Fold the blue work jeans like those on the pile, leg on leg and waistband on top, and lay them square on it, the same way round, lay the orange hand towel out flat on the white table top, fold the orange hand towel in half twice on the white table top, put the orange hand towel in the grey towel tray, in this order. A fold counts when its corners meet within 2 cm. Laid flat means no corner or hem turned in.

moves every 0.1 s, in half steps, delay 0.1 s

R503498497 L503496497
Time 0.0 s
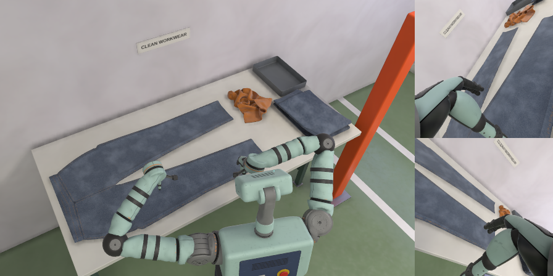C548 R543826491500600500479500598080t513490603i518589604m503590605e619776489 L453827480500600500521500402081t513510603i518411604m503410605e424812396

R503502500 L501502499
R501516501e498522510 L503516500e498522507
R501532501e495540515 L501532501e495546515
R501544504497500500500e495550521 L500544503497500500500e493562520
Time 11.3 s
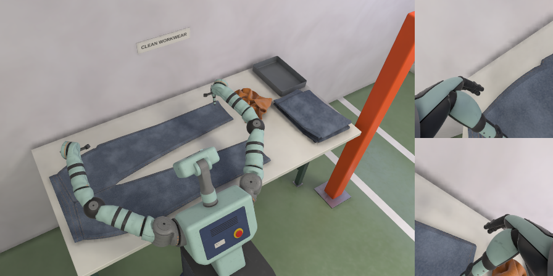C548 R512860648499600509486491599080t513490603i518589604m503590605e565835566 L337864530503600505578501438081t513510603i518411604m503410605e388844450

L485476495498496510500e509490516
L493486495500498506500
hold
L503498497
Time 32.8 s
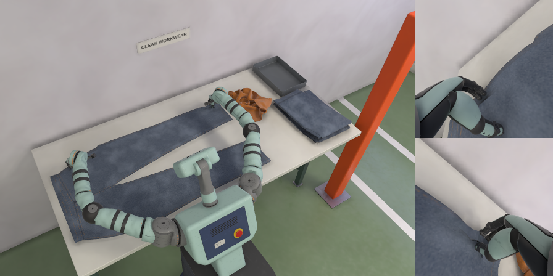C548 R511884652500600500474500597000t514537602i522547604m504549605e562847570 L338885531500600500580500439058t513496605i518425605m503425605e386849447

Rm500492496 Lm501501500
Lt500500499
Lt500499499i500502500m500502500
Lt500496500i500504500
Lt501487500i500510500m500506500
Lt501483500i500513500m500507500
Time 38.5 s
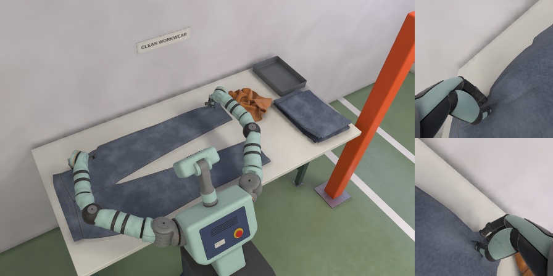C548 R511882652500600501474499596000t514537602i522547605m503548605e563846569 L340884530500600500579501439001t511464602i515450605m504450604e386849446

R509460486506496503500 L508466490503504503500
R511458485504496502500 L508464488504504504500
R511456485506496500500 L509464486504504504500
R512456484507496502500 L509466486504504504500
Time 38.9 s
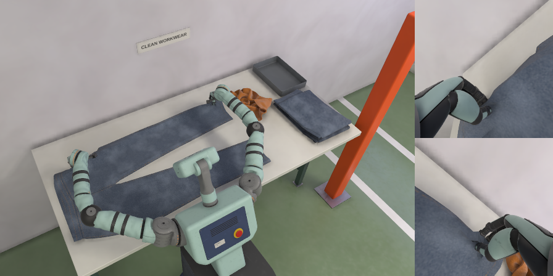C548 R512874650498600504471496596000t514537602i522547605m503548604e567843568 L341878528497600503578504437001t511464602i515450605m504451604e386847442

R512458481507496502500 L511468485504504504500t504479490
R514458479507494502500 L512468484505504506500
R517460480506494503500 L511468482505504506500
R517460477506496503500 L509470481505506506500i502518492m500507497
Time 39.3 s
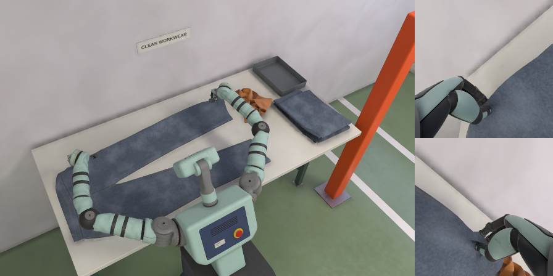C548 R515865647497599510468490594000t514537602i522547605m503548604e573840566 L343872526493600506575510435001t511464602i515450605m504451604e386845437

R518460475508496503500 L511470479505506506500
R518462473508494503500 L512472478505504506500
R520464471506494503500 L512472478505504506500
R521464470506496503500 L512472478507506505500
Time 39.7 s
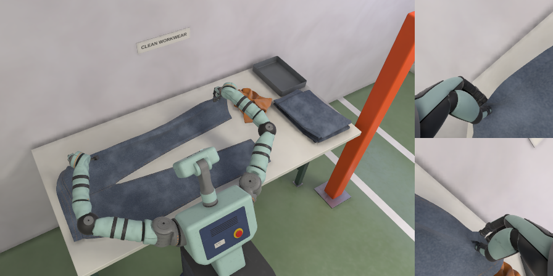C548 R518857642494599515465484592000t514537602i522547605m503548604e581838564 L345866522488599511572516432001t511464602i515450605m504451604e386843430

R521466470508496503500 L512474478507506505500
R520468471508494503500 L514474477505506506500
R520468471506494503500 L514474477505506506500
R521470470506494503500 L512476478507506505500
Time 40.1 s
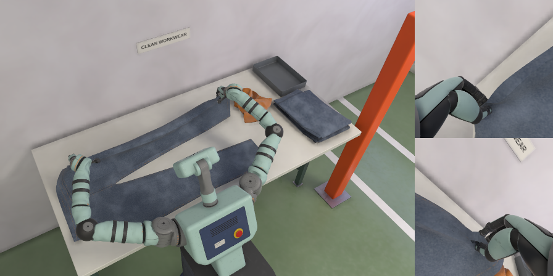C548 R522850636491597521462477590000t514537602i522547605m503548604e589837560 L348861517484598516568522430001t512464602i515450605m504451604e387842423

R523470469506494503500 L512476478506508503500
R524470467506494503500 L514476477504508504500
R526472466507494505500 L515476475505506506500
R526474466507494505500 L515478475507506505500i502519492
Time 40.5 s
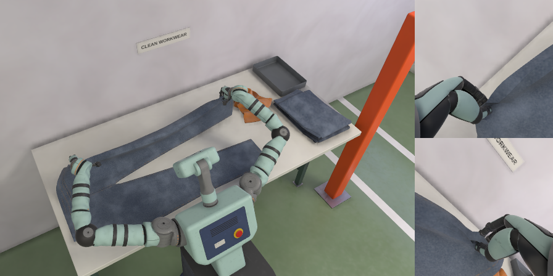C548 R526844629488596525458472587000t514537602i522547605m503548604e597836555 L350856513482596521563528428001t512464602i515450605m504451604e389840416

R523478469506494503500 L512480478507506505500
R518480473504496502500 L509482481504506504500
R514484479504496502500 L508486485503504503500t504479489
R511490485 L506490489
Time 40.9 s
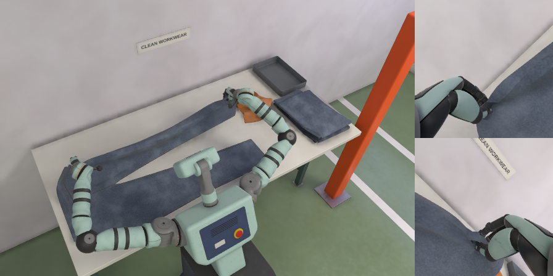C548 R531840622485594529456467583000t514537602i522547605m503547604e603836550 L353852509479594526559533426001t512463602i515450605m504451604e391839410

R509494492
L502494496
hold
hold
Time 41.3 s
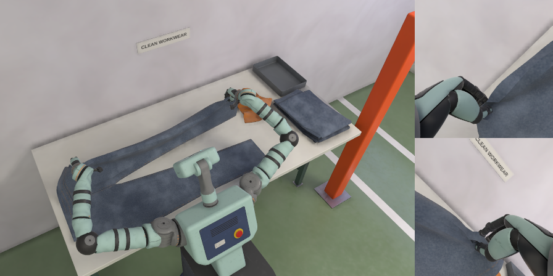C548 R532839621484594530455466582000t514537602i522547605m503547604e605836549 L354852508479594526558534426001t512463602i515450605m504451604e392839408

hold
hold
hold
hold
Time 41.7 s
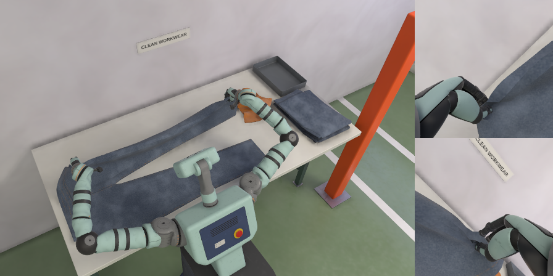C548 R532839621484594530455466583000t514537602i522547605m503547604e605836549 L354852508479594526558534426001t512463602i515450605m504451604e392839408

hold
hold
hold
hold
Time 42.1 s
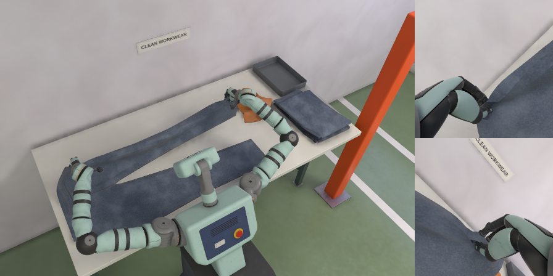C548 R532839621484594530455466583000t514537602i522547605m503547604e605836549 L354852508479594526558534426001t512463602i515450605m504451604e392839408

hold
hold
hold
hold
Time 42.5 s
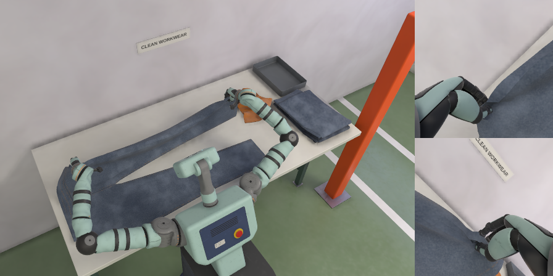C548 R532839621484594530455466583000t514537602i522547605m503547604e605836549 L354852508479594526558534426001t512463602i515450605m504451604e392839408

hold
hold
B497500500
B487500500
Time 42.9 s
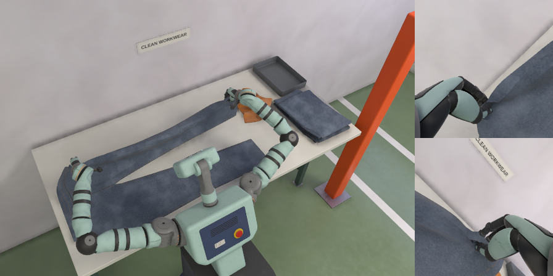C548 R532839621484594530455466583000t514537602i522547605m503547604e605836549 L354852508479594526558534426001t512463602i515450605m504451604e392839408

B472500500
B459500500
B450500500
L502492493 B446500500
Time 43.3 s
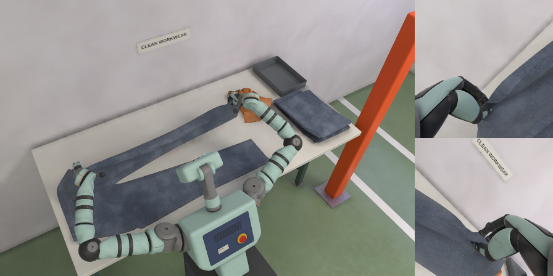C548 R538839611484594530455466583000t514537602i522547605m503547604e612836539 L360852499479594526558533426001t512463602i515450605m504451604e398839398

B447500500
L496502504500500500500 B453500500
B464500500
B477500500
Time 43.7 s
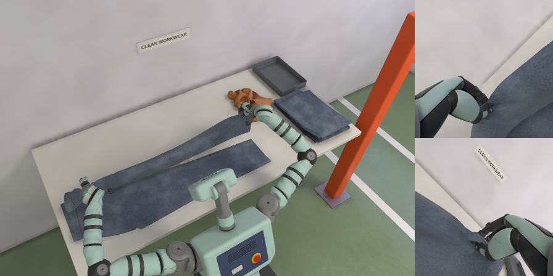C548 R551838591483594530455466582000t514537602i522547605m503547604e624836520 L372851478479594527558534426001t513463602i515450605m504451604e410839379

Lm500507497
hold
hold
hold
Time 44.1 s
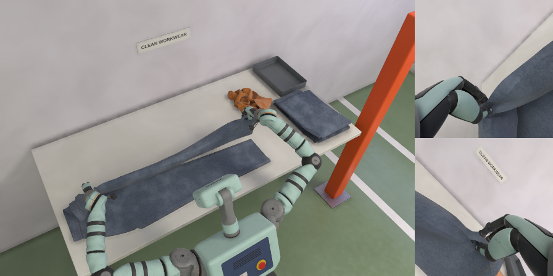C548 R553839587484594530455466583000t514537602i522547605m503547604e626836515 L375852474479594527558534426001t513464602i515450605m503451604e413839375

hold
hold
hold
hold
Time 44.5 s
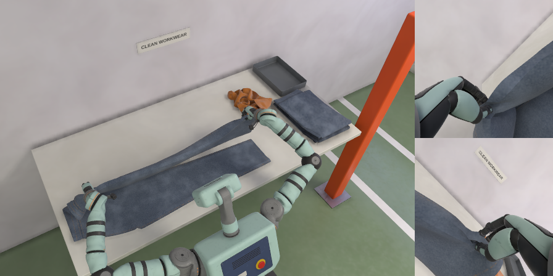C548 R554839586484594530455466582000t514537602i522547605m503547604e627836515 L375851474479594527558534426001t513464602i515450605m503451604e413839374

hold
hold
R503496497 L503496497
hold
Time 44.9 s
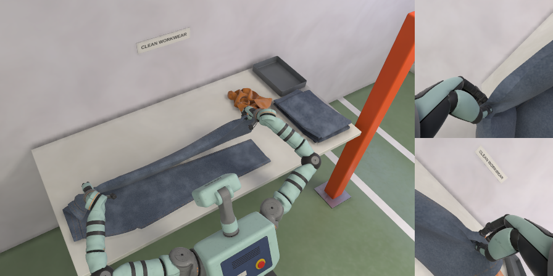C548 R553839587484594530455466583000t514537602i522547605m503547604e627836515 L375852474479594527558534426001t513464602i515450605m503451604e413839374

hold
hold
hold
hold
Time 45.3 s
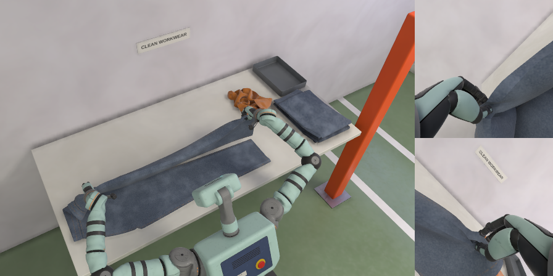C548 R553839587484594530455466583000t514537602i522547605m503547604e627836515 L375852474479594527558534426001t513464602i515450605m503451604e413839375

hold
hold
hold
hold
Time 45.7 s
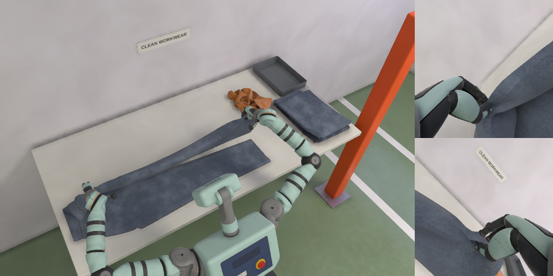C548 R553839587484594530455466583000t514537602i522547605m503547604e627836515 L375852474479594527558534426001t513464602i515450605m503451604e413839375

hold
hold
hold
hold
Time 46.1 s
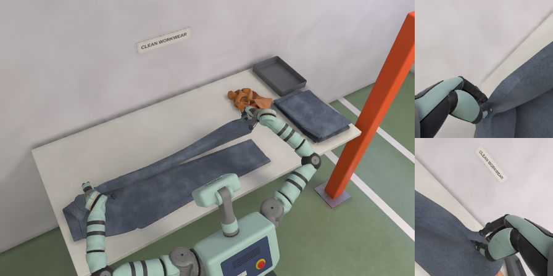C548 R553839587484594530455466583000t514537602i522547605m503547604e627836515 L375852474479594527558534426001t513464602i515450605m503451604e413839375

hold
hold
hold
hold
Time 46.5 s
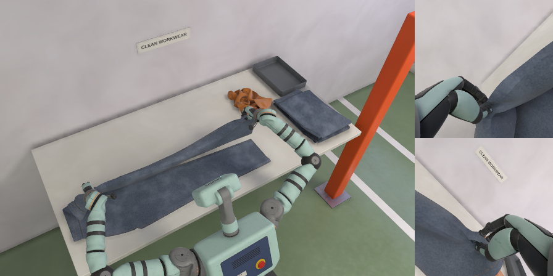C548 R553839587484594530455466583000t514537602i522547605m503547604e627836515 L375852474479594527558534426001t513464602i515450605m503451604e413839375

hold
hold
hold
hold
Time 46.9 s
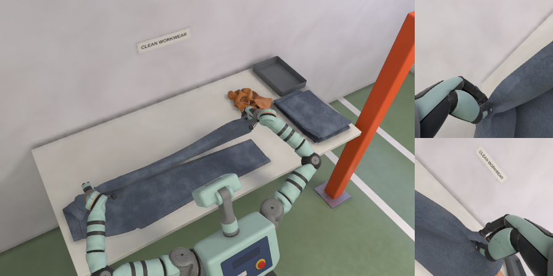C548 R553839587484594530455466583000t514537602i522547605m503547604e627836515 L375852474479594527558534426001t513464602i515450605m503451604e413839375

hold
hold
R501496499e494506508
Re492514512
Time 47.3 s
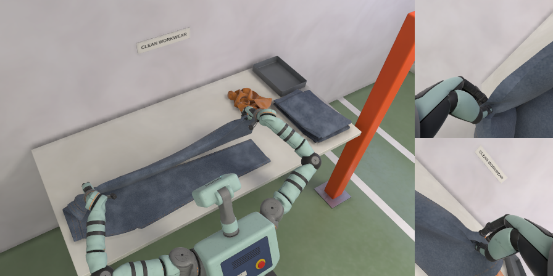C548 R553839587484594530455466583000t514537602i522547605m503547604e627836515 L375852474479594527558534426001t513464602i515450605m503451604e413839375

Re492520515
Re491520517
Re491522517
Re488528519
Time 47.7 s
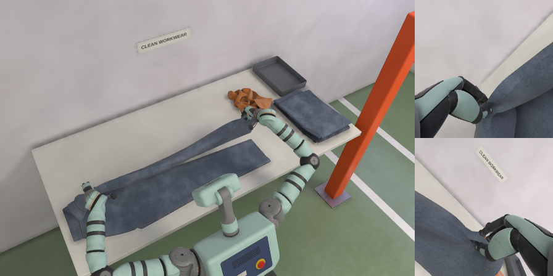C548 R553839587484594530455466582000t514537602i522547605m503547604e626840517 L375852474479594527558534426001t513464602i515450605m503451604e413839374

Re483532523 L500496497
Re480544529
Re474548534
Re467552532
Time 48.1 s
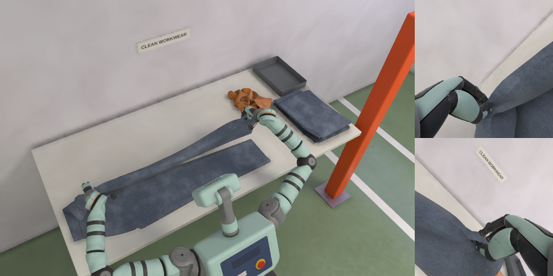C548 R553839587484594530455466582000t514537602i522547605m503547604e623846521 L375852474479594527558534426001t513464602i515450605m503451604e413839375

R506502495501500501500e479540522 L503498494501500501500
R508504490504498502500 L505498493504502502500
R512508484506498503500 L506500489506504503500
R515508478507498505500 L508502485508504506500
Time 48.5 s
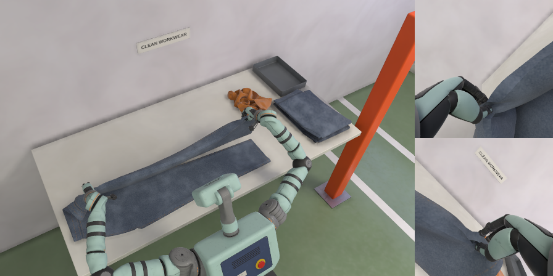C548 R554840586482593531455464582000t514537602i522547605m503547604e622854524 L375852474479594528557535426001t513464602i515450605m503451604e413839373

R515514475510496505500 L509504483510506508500
R515518472511494506500 L511506485510508508500
R517522471512494508500 L511510485512508508500
R518522473511494506500 L512510484512508508500
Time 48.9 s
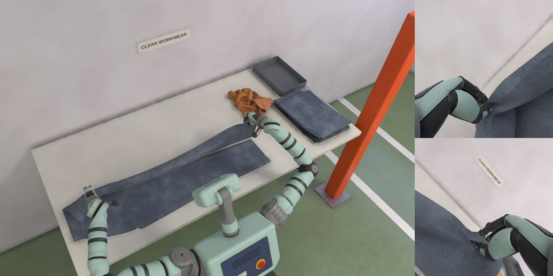C548 R556843581478590537454457578000t514537602i522547605m503547604e630858518 L377854471475590535552543426001t513463602i515449605m503451604e417838367

R518522473511494506500 L511510482512506508500
R515522472511494506500e509564486 L511510482512506508500
R515522472511494506500e508560482 L511512482512508508500
R514522474511494506500 L509512483512508508500
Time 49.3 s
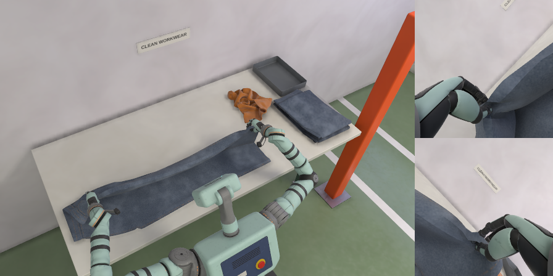C548 R560849576471585544454447571000t514537602i522547605m503547604e632874515 L379857468472585545545553428001t513463602i515449605m503451604e421836360

R515522475511496506500 L509512483511508506500
R514524477508496506500 L511516485510506505500
R513524475507494505500 L508516485507506505500
R513524475507494505500 L508516485508506503500
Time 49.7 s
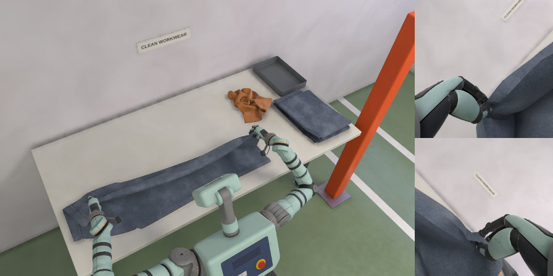C548 R564854571465579550455439565000t514537602i522547605m503547604e633888510 L381860466470579553539561431000t513463602i515449605m503451604e425836355

R512524478507496505500 L509516483508506503500
R511524476508496506500 L509518483508506503500
R511526476508494506500 L508518485508506503500
R510526478507494505500 L509518486508508503500
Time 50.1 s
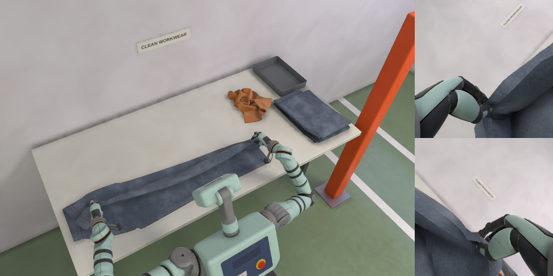C548 R567860566461575554456434560000t514537602i522547605m503547604e632900504 L383864463471575559534566433000t513463602i515449605m503451604e426840351

R511526479505494506500e483552469 L508520485508506506500
R511526479507494507500 L508522485510506505500
R511526479508494506500 L509522486508506503500
R510526478507494505500 L508522488508506503500
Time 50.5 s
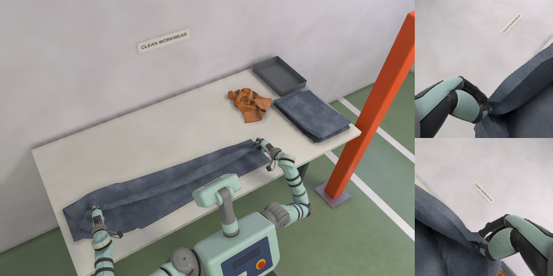C548 R569867562455570556457429555000t514537602i522547605m503547604e630912495 L384869460471570566528572436000t513463602i515449606m503451604e428849347

R508524482507496505500 L508520488508506503500
R505522485507496505500 L508518490506506503500
R505516487 L507514493504504502500
R503510492503496503500 L506508495503504500500
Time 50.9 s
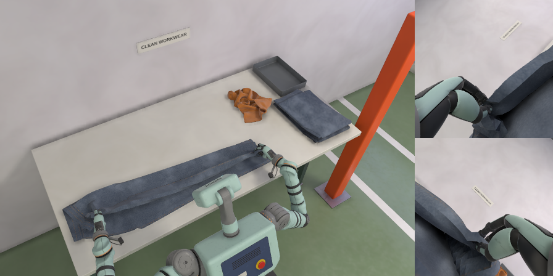C548 R571873559452565558458424550000t514537602i522547605m503547604e626921486 L386874458472565570524576439000t513463602i515449606m503451604e429860345

hold
R501498499
L501498499
hold
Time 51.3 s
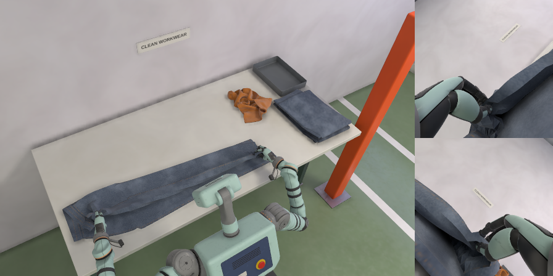C548 R572875558450564558458423549000t514538602i522546605m503547604e626923484 L386876458473564572523576440000t513463602i515449606m503451604e430862344

hold
L500496497501500501500
hold
R501496501
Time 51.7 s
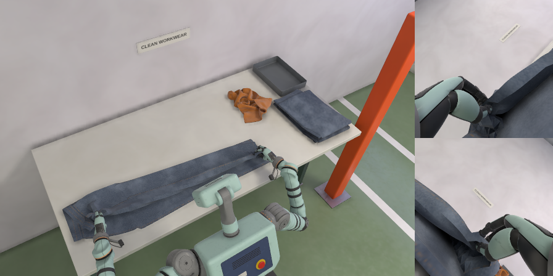C548 R572875558450564558458423549000t514537602i522546605m503547604e626923484 L386876458473564572522577440000t513463602i515449606m503451604e430862344

hold
hold
R503498500
R503500500e489502499 L501498499
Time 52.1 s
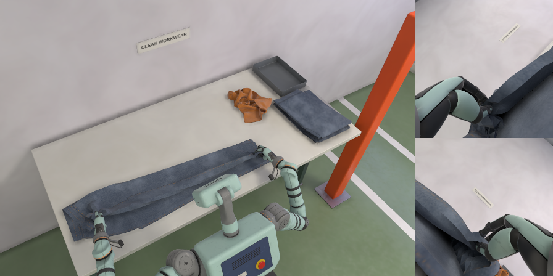C548 R572875558450564558458423549000t514537602i522546605m503547604e626922484 L386876458473564572522577440000t513463602i515449606m503451604e430863344

R501500499e483500491 Le496500504
Re481492482 Le496496504
Re481488479 L503496497e497496503
R503496497e482488484 L503494497e498496504
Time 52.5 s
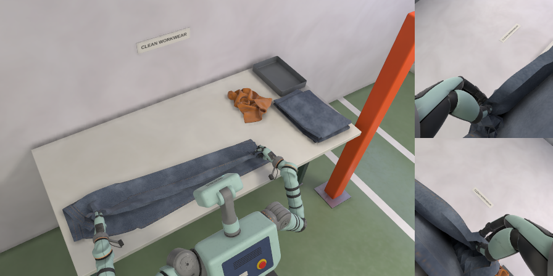C548 R572875558450564558458423548000t514537602i522546605m503547604e623922482 L386876458473564572522577440000t513463602i515449606m503451604e430862344

R501496499e489492491
hold
hold
hold
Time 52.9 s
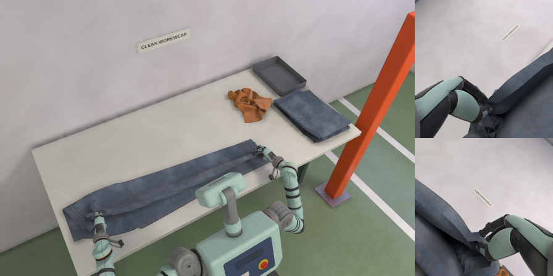C548 R572875558450564558458423549000t514537602i522546605m503547604e621920479 L386876458473564572522577440000t513463602i515449606m503451604e430862344

hold
hold
hold
R501490501
R498482504499502499500
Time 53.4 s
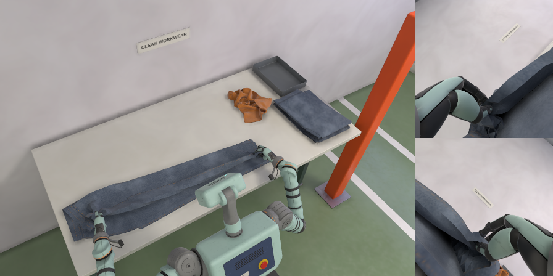C548 R572875558450564558458423549000t514537602i522546605m503547604e621920479 L386876458473564572522577440000t513463602i515449606m503451604e430862344

R497474508
R495466510499502499500
R494458514
R491454517499504499500e502470550
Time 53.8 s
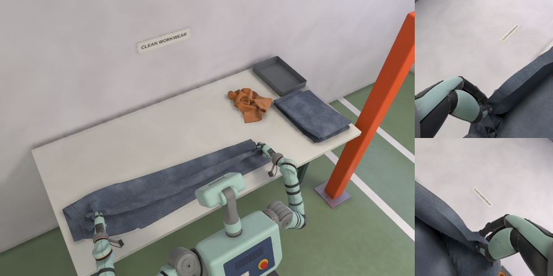C548 R570870560452565558458424550000t514537602i522546605m503547604e623916485 L386876458473564572522577440000t513463602i515449606m503451604e430862344

R489456518497504500500e498468551
R489458521499504499500e499466550
R488460522499504499500e499464547
R486462523499504499500e496464544
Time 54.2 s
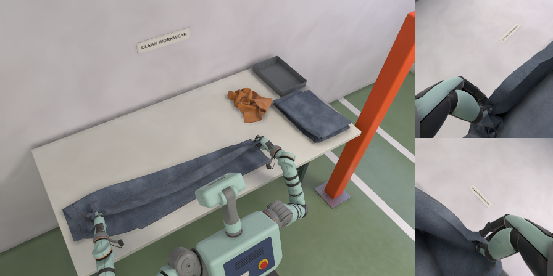C548 R568861565454567558458426553000t514537602i522546605m503547604e624909496 L386876458473564572522577440000t513463602i515449606m503451604e430862344

R485466525499502499500e492466542
R485468525499502499500e490470539
R485470528499502499500
R482470530500502500500
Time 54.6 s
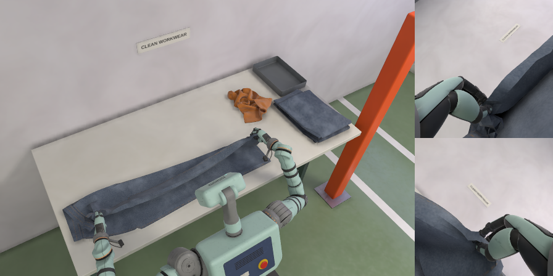C548 R564854570456569558458428555000t514537602i522546605m503547604e623901505 L386876458473564572522577440000t513463602i515449606m503451604e430862344

R480472532500502500500
R480474534499502499500
R481478533
R483482526500502500500
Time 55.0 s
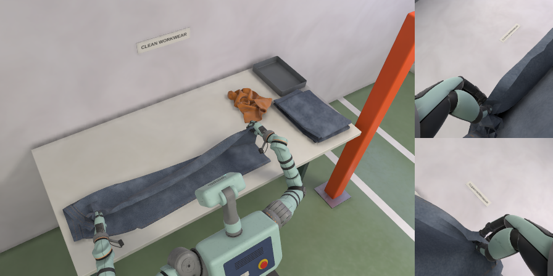C548 R559848578458570557458429557000t514537602i522546605m503547604e620893513 L386876458473564572522577440000t513463602i515449606m503451604e430862344

R488486519
R494490514500502500500e481496515
R498494507e485502508
hold
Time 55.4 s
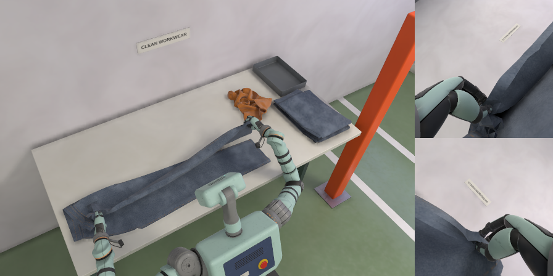C548 R556846583459571557459430558000t514537602i522546605m503547604e617890517 L386876458473564572522577440000t513463602i515449606m503451604e430862344

hold
R503496497
hold
hold
